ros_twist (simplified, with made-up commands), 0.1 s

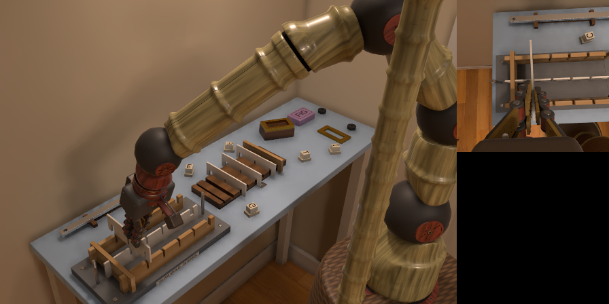R 296 504 126, 34 13 -93, 35 -94 0, 3. Camera -440 662 834, 74 -37 -56, -44 -90 2

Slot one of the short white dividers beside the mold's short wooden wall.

twist: {linear: {x: 0.005, y: 0.004, z: -0.024}, angular: {x: 0.00, y: 0.00, z: 0.00}}
gripper: {position: 0.000}
